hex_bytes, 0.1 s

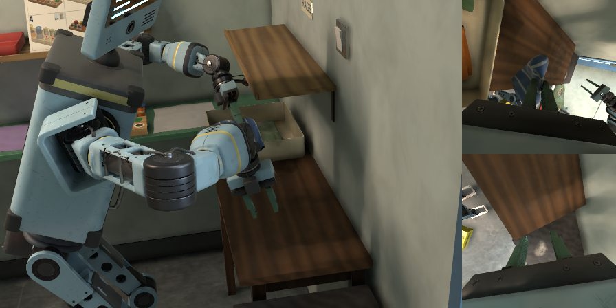R 20 823 1315, 27 96 3, 96 -27 -3, 44. L -35 810 1828, 31 71 -64, 14 -70 -70, 10. Base. Camera 994, -3 45 89, 100 8 0

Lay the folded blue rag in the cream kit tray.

80080080080080080099281C79678E7F27FF7FDF34800800800
